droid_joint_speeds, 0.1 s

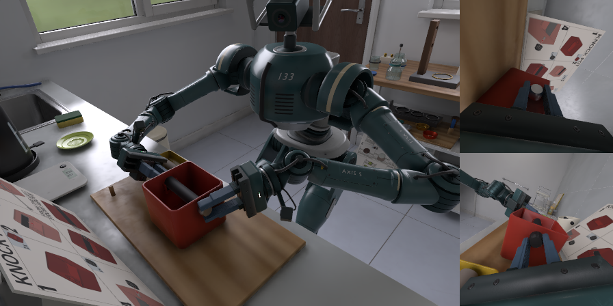R joints 68 26 -67 73 -30 49 -115, 550 47 93, -1 100 -1, 82 2 56, 26. L joints 47 65 -49 126 16 -39 -25, 551 209 94, 93 -33 -17, 19 2 98, 26. Torso joints 248. Base. Camera 806 594 512, -55 -65 -53, -73 68 -7

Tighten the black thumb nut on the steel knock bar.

[0.18, 0.07, -0.32, 0.04, 0.34, -0.12, 1.52, 0.85, -0.11, -0.01, 0.06, 0.02, -0.26, 0.03, 0.12, 0.87, -0.001, 0.000, 0.000, 0.00]
